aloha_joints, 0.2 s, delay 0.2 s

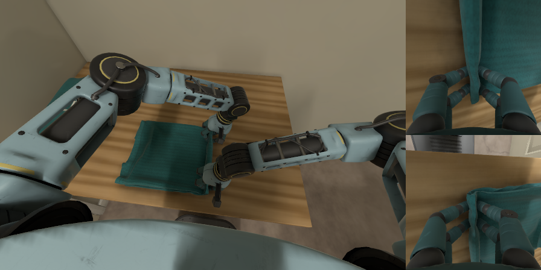R joints 78 28 -111 126 60 -58 15, 276 19 818, 0 31 -95, -1 95 31, 3, tips 19 -10 129, 19 9 129, -19 11 129, -19 -10 129. L joints 89 0 -117 72 91 -81 -17, 462 27 817, 0 31 -95, -1 95 31, 3, tips 18 11 129, 19 -9 129, -19 -9 129, -19 11 129. Torso joints 688. Base. Head 8 58. Camera 121 10 1374, 52 7 -85, 14 -99 0
[1.545, -0.007, -2.038, 1.253, 1.594, -1.419, -0.295, 0.03, 0.018, 0.011, 0.129, 0.019, -0.009, 0.129, -0.019, -0.009, 0.129, -0.019, 0.011, 0.129, 1.364, 0.481, -1.935, 2.202, 1.051, -1.016, 0.268, 0.03, 0.019, -0.010, 0.129, 0.019, 0.009, 0.129, -0.019, 0.011, 0.129, -0.019, -0.010, 0.129, 0.688, 0.000, 0.000, 0.000, 0.140, 1.012]

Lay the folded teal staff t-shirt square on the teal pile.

[1.580, 0.040, -2.008, 1.302, 1.619, -1.433, -0.278, 0.00, 0.018, -0.007, 0.119, 0.019, 0.019, 0.112, -0.019, 0.019, 0.112, -0.019, -0.018, 0.111, 1.404, 0.454, -1.902, 2.210, 1.131, -1.059, 0.237, 0.00, 0.019, 0.006, 0.120, 0.019, -0.018, 0.112, -0.019, -0.018, 0.112, -0.019, 0.018, 0.112, 0.688, 0.000, 0.000, 0.000, 0.142, 1.012]
